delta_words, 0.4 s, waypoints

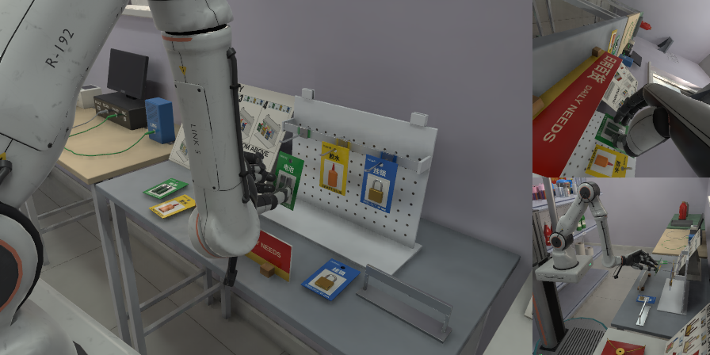R 26 393 775, 69 24 68, -69 -7 72, 25, tips 19 44 177, 33 88 178, 9 93 178, -14 60 80, -31 59 72. Base. Camera 542, 1 43 90, 100 -1 0

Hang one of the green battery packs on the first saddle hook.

R left 38 up 19 away 45 tipaway 5 ccw 1 tipright 5 close 15t504517495i499492498m499493497r500500500l501499500 B500500500
